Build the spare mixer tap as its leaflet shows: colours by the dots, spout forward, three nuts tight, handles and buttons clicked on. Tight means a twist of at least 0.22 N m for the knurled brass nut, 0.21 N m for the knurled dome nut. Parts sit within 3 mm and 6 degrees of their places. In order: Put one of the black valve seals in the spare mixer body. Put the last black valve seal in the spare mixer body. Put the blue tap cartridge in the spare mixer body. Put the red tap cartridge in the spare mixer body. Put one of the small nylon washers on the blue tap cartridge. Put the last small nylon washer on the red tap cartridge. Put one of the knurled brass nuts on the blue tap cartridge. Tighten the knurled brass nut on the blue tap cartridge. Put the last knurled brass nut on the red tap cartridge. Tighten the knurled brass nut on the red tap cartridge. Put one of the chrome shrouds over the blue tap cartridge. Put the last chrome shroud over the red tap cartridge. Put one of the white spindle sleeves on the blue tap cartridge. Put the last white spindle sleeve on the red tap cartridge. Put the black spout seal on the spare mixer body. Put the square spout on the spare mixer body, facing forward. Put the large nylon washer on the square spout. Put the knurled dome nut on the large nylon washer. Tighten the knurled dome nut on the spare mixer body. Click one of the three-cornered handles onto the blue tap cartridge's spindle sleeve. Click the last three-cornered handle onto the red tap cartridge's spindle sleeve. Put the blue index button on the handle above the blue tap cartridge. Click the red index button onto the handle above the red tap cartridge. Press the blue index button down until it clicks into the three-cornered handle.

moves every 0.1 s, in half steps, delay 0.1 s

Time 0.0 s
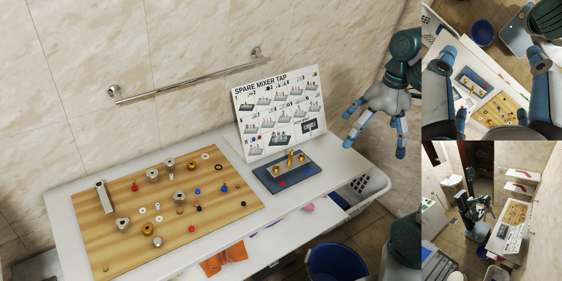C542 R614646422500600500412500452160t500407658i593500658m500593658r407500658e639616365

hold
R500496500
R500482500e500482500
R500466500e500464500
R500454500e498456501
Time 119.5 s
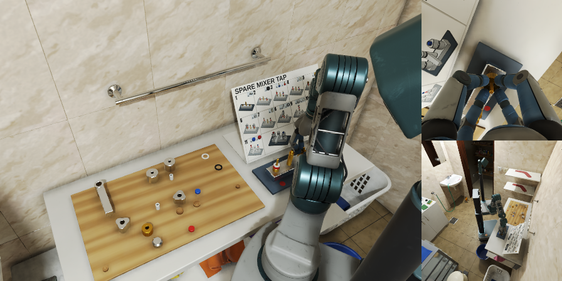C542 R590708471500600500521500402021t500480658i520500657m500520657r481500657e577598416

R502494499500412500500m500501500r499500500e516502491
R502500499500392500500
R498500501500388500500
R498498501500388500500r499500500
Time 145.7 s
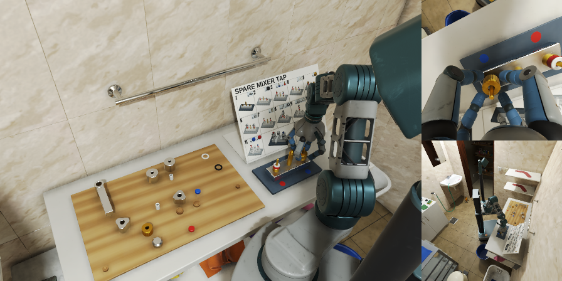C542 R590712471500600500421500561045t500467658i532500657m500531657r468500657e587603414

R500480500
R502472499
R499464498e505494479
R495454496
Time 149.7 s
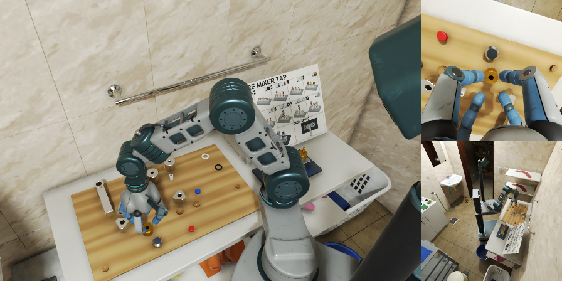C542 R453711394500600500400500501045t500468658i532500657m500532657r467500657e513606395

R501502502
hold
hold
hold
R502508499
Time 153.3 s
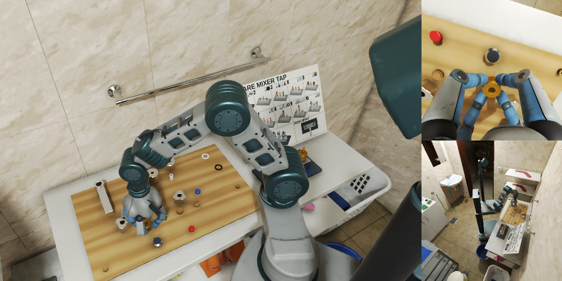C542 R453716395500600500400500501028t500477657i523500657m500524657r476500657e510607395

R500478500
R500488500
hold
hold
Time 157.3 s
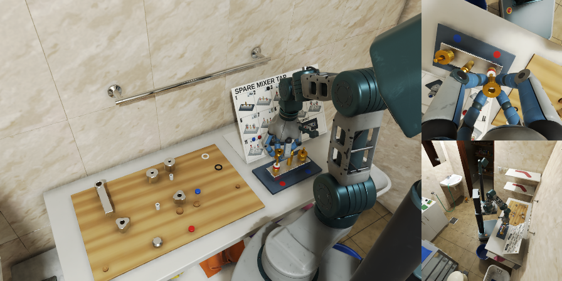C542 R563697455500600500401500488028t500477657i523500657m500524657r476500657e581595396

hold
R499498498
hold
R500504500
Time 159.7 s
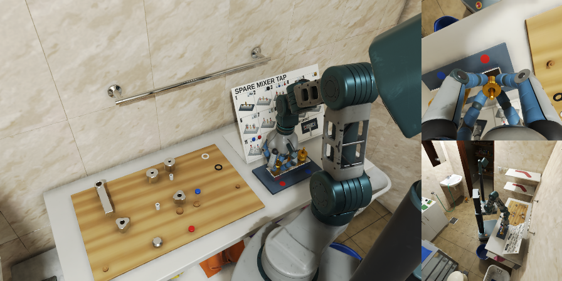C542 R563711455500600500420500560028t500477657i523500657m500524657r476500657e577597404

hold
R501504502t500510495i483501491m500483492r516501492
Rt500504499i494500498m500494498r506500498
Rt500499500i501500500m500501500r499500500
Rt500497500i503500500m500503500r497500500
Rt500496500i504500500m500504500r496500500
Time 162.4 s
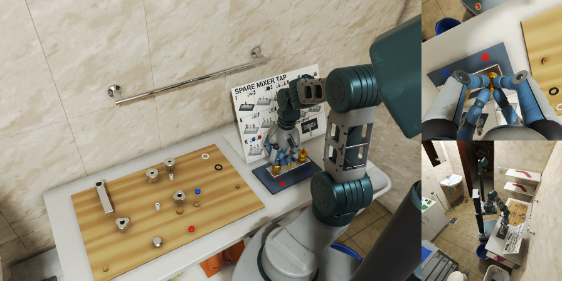C542 R563706455500600500420500560011t500484655i515500654m500514654r486500654e579596400

R500518500500508500500t500501500i496500499m500496499r504500499
R500516500500544500500t500492504i510500505m500512506r489500505
R498508501500584500500t500493504i511500505m500513506r489500505
R498508501500604500500t500491505i513500506m500513506r488500506
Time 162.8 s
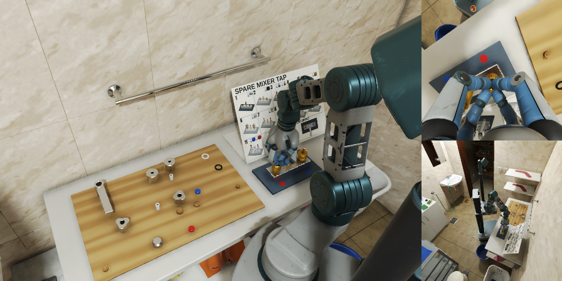C542 R563707455500600500435500576009t500485654i513500654m500513654r486500654e578596402

R499510498498608501500t500491504i512500505m500512505r489500505
R500510497498608501500t500491504i512500505m500512505r497500502
R499512498500608500500t500496502i512500505m500512505r502500499e498502504
R500512500499610498500t500502499i513500505m500513505r504500498
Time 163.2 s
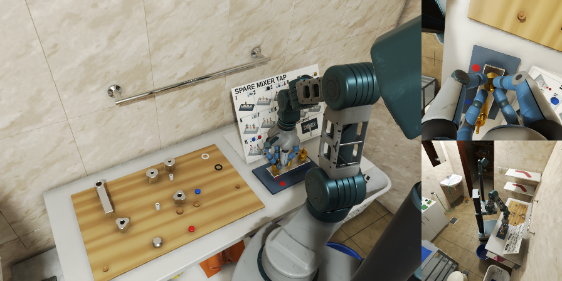C542 R563707455500600500507500600021t500476659i516500656m500516656r476500659e577596402

R500510500498610501500t500504498m500514505
R500512500498610501500i514500505m500514505
R502512499497608500500i509500503m500514505
R503510498497608500500i496500499m500515506
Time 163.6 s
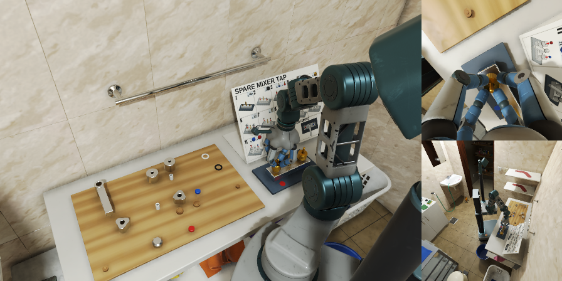C542 R563707455500600501576500565018t500480657i528500660m500517656r479500658e576595401

R503510498498610501500i492500497m500515506
R503510498498610501500m500516506e495500506
R503510498498608501500m500517507e496500508
R503510498498608501500e492500506
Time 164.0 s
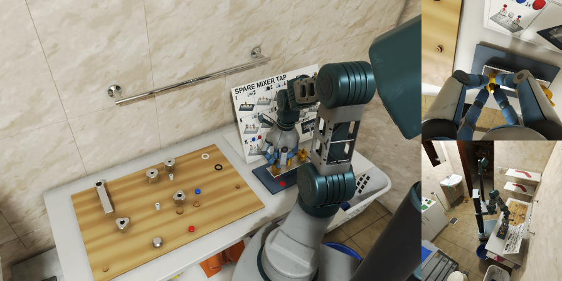C542 R563707456500600501600500491019t500480657i521500658m500517656r479500658e573595402

R502510496498610501500i499500500m500518507e489500505
R502510496498610501500m500518507e489500505
R504510495498602501500m500519507e489498505
R501510494499564498500e492500506
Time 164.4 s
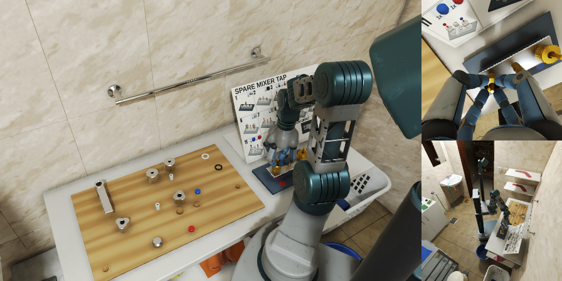C542 R563707456500600501564501423019t500480657i520500658m500518656r479500658e572594402

R501510494499524498500e496500505
Rm500520507
hold
Rm500521508
R502500493
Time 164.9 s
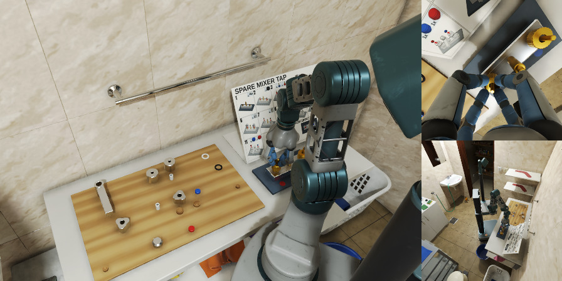C542 R563707456500600500548500412019t500480657i520500658m500518656r479500658e570594402

R502490493498494501500m500522508
R502488499501454502500m500501500
R500492500501412502500m500487495
R498498501500392500500m500485494
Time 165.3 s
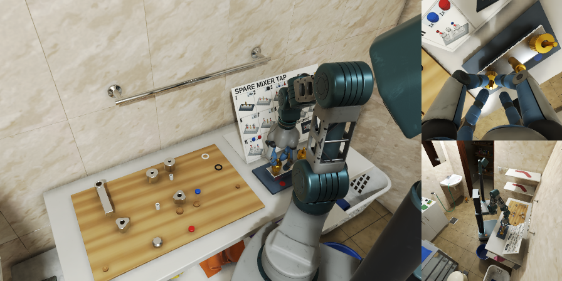C542 R563705455500600500567500426035t500480657i520500658m500534663r479500658e571594400

R500500500500388500500m500490496
R500500500500386500500m500495498
R500500500500386500500e517504500
R500500500500388500500
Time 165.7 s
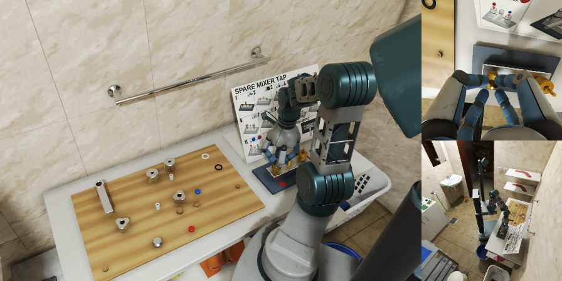C542 R563705455500600500600500499022t500480657i520500658m500521658r479500658e573594400

R500500500500388500500
R498500501500388500500
R498500501500386500500
R502500499498386501500
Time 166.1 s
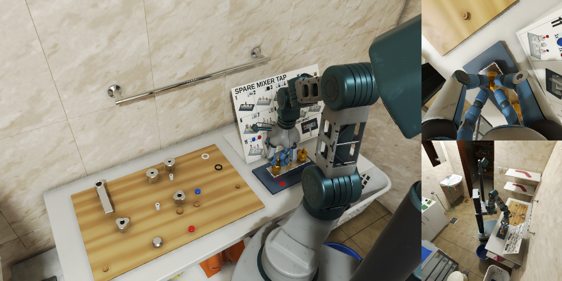C542 R563705455500600500568500573022t500480657i520500658m500521658r479500658e576595400

R502500499498388501500
R500500500500388500500
R500500500500388500500
R500500500500388500500
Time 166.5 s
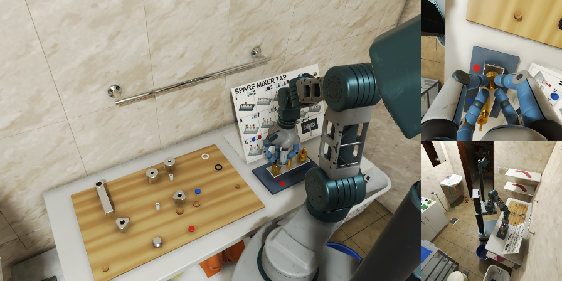C542 R563705455500600500492500600022t500480657i520500658m500521658r479500658e577595400

R500502500500386500500e512504499
R500500500500386500500
R500500500500388500500
R498500501500388500500
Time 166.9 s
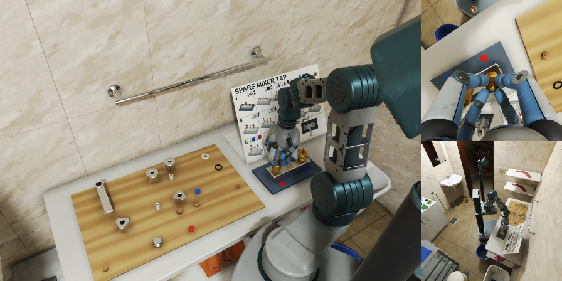C542 R564705455500600500421500561022t500480657i520500658m500521658r479500658e579596400

R498500501500386500500
R502500499500386500500
R500500500500388500500
R500500500500388500500
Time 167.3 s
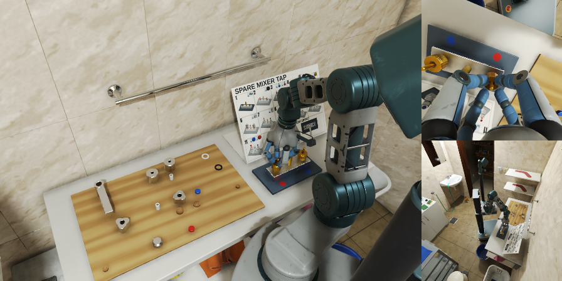C542 R563705455500600500402500482022t500480657i520500658m500521658r479500658e579596400

R499500498500388500500
R499500498500386500500
R500500500501386502500
R500500500501388502500e509506496
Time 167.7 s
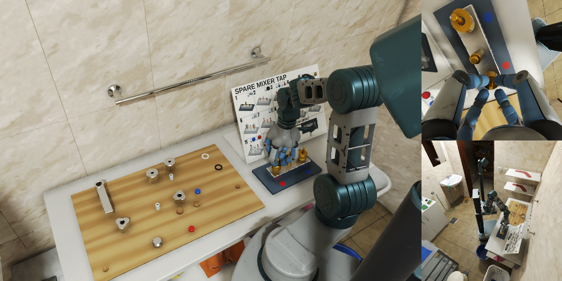C542 R563705455500600500447500415022t500480657i520500658m500521658r479500658e579597400

R500502500500396500500
R502512499500434500500
R498522501500482500500
R500518500500542500500
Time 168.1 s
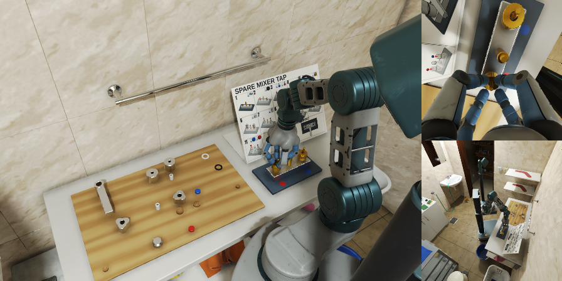C542 R563707455500600500504500400022t500480657i520500658m500521658r479500658e580598400

R502508499500588500500
R502508499500610500500
R502508499500616500500t500499501m500499500r501500500
R502508499499616498500m500499499
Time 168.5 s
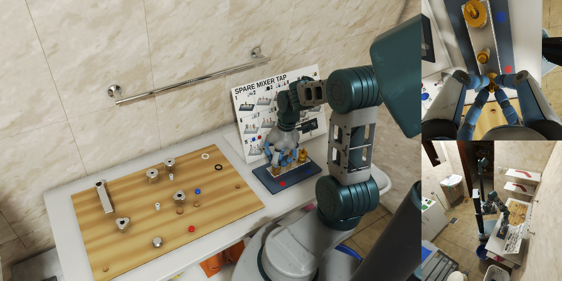C542 R563708455500600501446500416021t500481657i520500658m500521658r479500658e580597401

R502508499497616500500e499504506
R502508499498616501500m500498499
R500508497498616501500i499500500
R500508497498616501500t500498502
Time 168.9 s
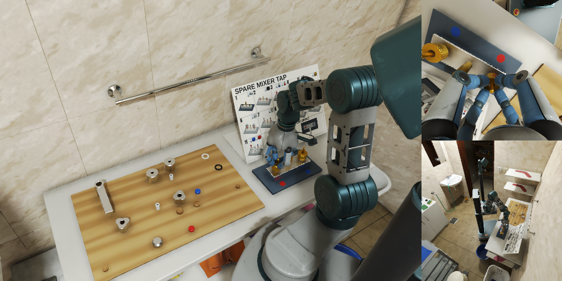C542 R563708455500600501401500484021t500480657i520500658m500521657r480500658e579597401

R502506499500616500500
R502506499500616500500t500499501
R500506500497616500500
R500506500498616501500e498502507
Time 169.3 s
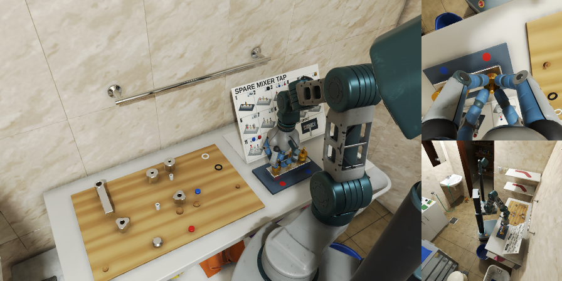C542 R563708455500600501422500563022t500480658i520500658m500520657r480500658e578596401

R502506499500616500500
R502506499500614500500i499500499m500499500
R500506500498614501500t500500499
R500506500498616501500r501500500
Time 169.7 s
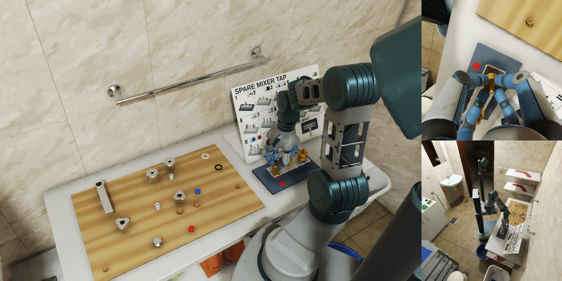C542 R563708455500600500493500600022t500479658i520500657m500520657r480500658e577596402

R502506499500616500500t500501499m500499501
R500506497499616498500e497500502
R500506497500616500500i499500500m500500501
R502506499498616501500
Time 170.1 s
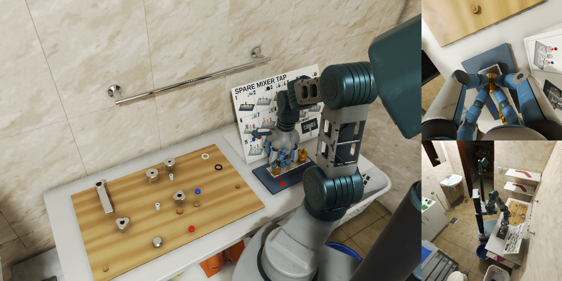C542 R563708455500600500570499572021t500479658i520500657m500519657r480500658e576596402

R500506497498616501500t500502499
R500506497500614500500
R500506497500614500500m500501500
R500506497498616501500e492500506
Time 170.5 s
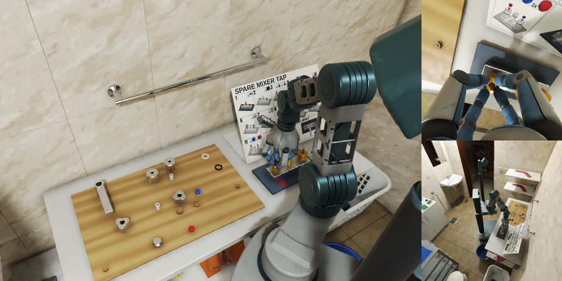C542 R563708455500600501600500497020t500480657i520500657m500519657r480500658e574595402

R500506497498616501500t500501500
R500506497500616500500m500502501r501500499
R499506498499608498500
R500506500499570498500
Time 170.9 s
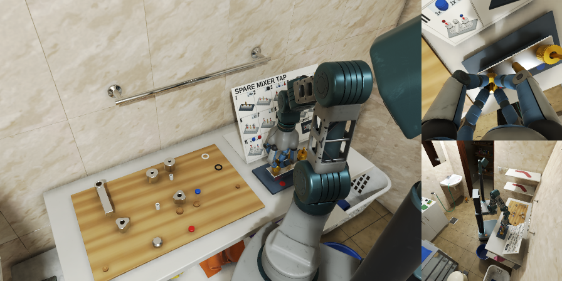C542 R563708455500600501565501424020t500480657i520500657m500519657r480500657e572594402

hold
R500504497500506500500i500500501m500502501
hold
hold
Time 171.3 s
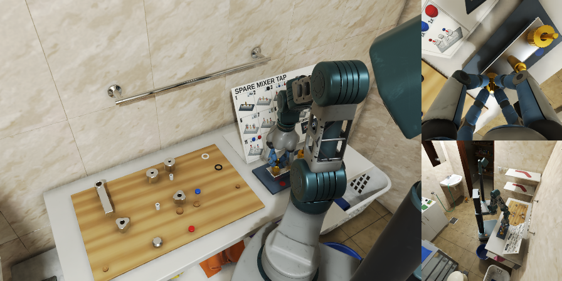C542 R563708455500600501548500412021t500480657i520500658m500520657r480500657e570594402

R502494499t500501501
R502484499498494501500
R500486500500454500500r500500501e514500492
R498494501500412500500t500499500m500499500e518502497
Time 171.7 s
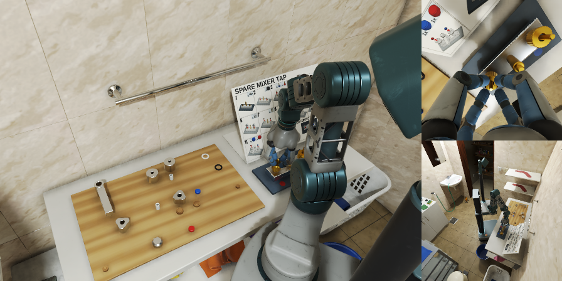C542 R563706455500600500553500415021t500481658i520500658m500521658r481500657e570594401

R500500500500392500500t500499499i500500499
R500500500500388500500m500499499
R500498500500386500500
R500500500500386500500
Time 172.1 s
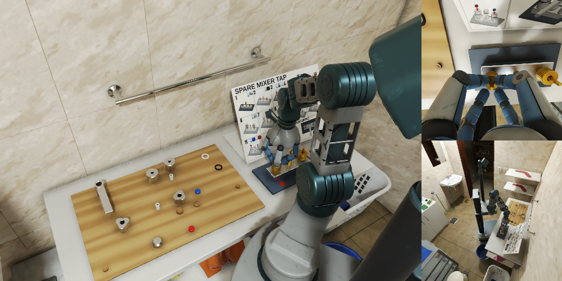C542 R563706455500600500598500478021t500480657i520500657m500520658r480500658e573595400

R500500500500388500500
R500500500500388500500
R500500500500388500500e516502501
R500500500500388500500
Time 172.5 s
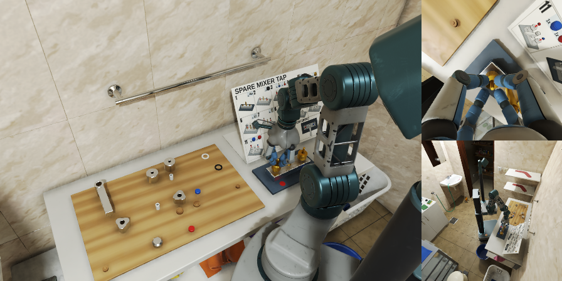C542 R563706455500600500582500557021t500480657i520500657m500520657r480500658e575595400

R502500499500386500500
R498500501500386500500
R500500500500388500500
R500500500500388500500
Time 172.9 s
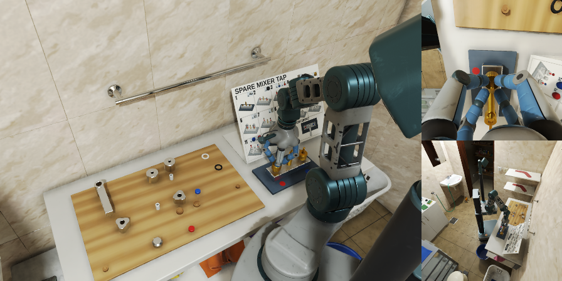C542 R563706455500600500513500599021t500480657i520500657m500520657r480500658e577595400

R500500500500386500500
R500500500500386500500
R500500500500388500500
R500500500499388498500
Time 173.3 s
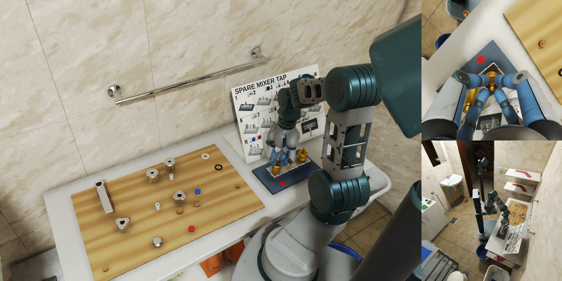C542 R563706455500600500435499576021t500480657i520500657m500520657r480500658e578596400

R499500498499386498500e507506500
R499500498500386500500
R502500499501388502500
R498500501500388500500
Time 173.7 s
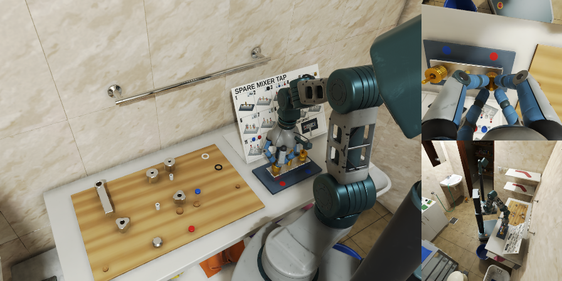C542 R563706455500600500400500503021t500480657i520500657m500520657r480500658e579597400

R498500501500388500500
R500500500500388500500
R500500500500386500500
R500500500502386499500
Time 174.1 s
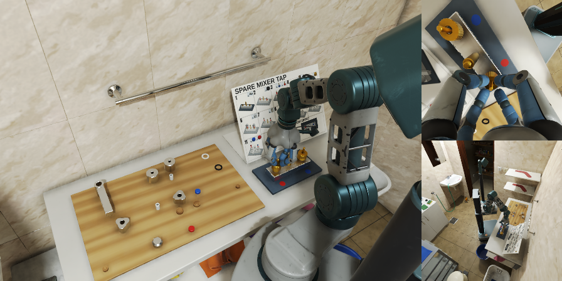C542 R563706455500600499430500428021t500480657i520500657m500520657r480500658e580597400

R500500500501388502500
R502502499500396500500
R500512500500434500500
R499522498500482500500e501510509
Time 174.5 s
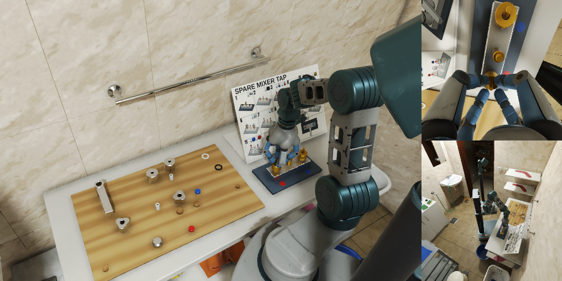C542 R563706455500600500500500400021t500480657i520500657m500520657r480500658e580597400

R500518500500542500500
R502508499500588500500
R502508499500610500500r499500500
R502508499500616500500t500499501i501500501
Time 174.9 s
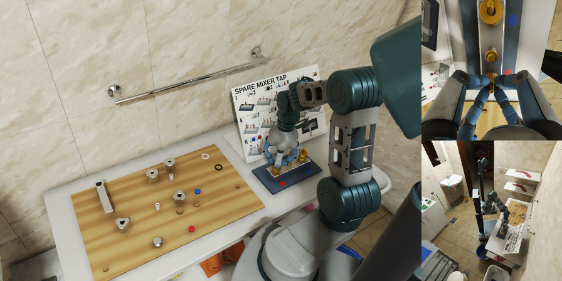C542 R563708455500600500464500407020t500480657i520500657m500520657r481500658e580598401

R502508499500616500500
R502508499497616500500m500500501
R502508499497616500500t500499501e499502506
R502508499497616500500
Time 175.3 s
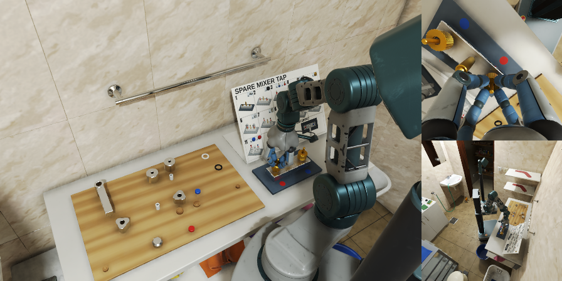C542 R563708455500600501407500464020t500481657i520500657m500520658r480500658e579597402

R502508496498616501500
R500508497498616501500t500498501
R502506499500616500500
R502506499500616500500
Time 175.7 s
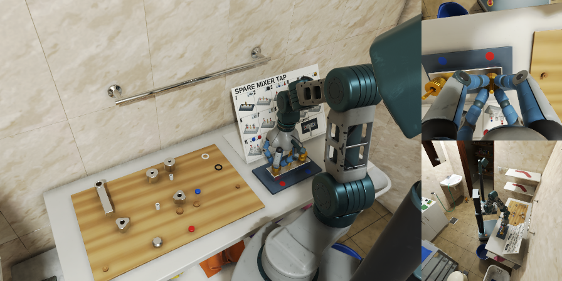C542 R563708455500600500411500545021t500481657i520500657m500520658r480500658e579597402

R500506497498616501500t500498501
R500508497498616501500m500500499r500500499e499502506
R500506497497614500500
R502506499500614500500
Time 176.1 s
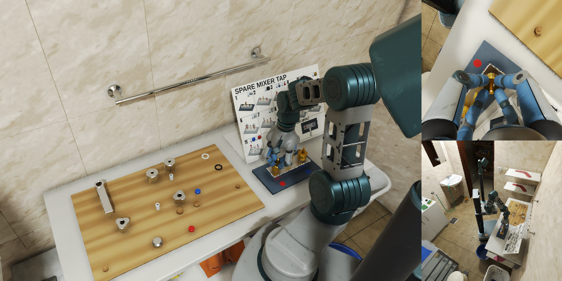C542 R563708455500600500473500596022t500480658i520500657m500520658r479500657e578596402

R500506500500616500500i502500501r501500500
R502506499500616500500m500499500
R502506499498616501500
R502506499498616501500
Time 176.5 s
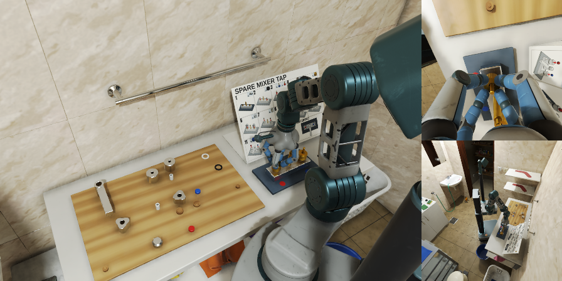C542 R563708455500600501553500585023t500479658i520500657m500521657r480500657e576596402

R502506499499616498500t500501500r501500501e495500504
R502506499499616498500m500499500
R502506499500616500500
R502506499500616500500t500501499
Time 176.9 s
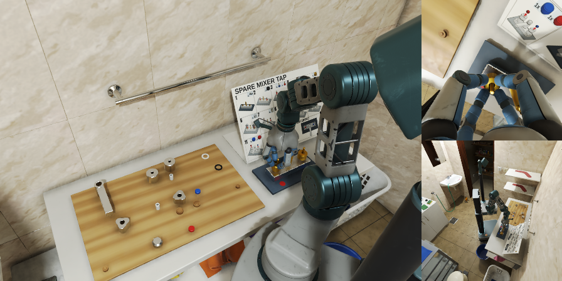C542 R563708455500600500598500518022t500479658i520500658m500520657r480500658e575595403

R502506499500616500500t500502499i501500501m500499500
R502506499500616500500
R502506499497616500500e491500504
R502506499497608500500
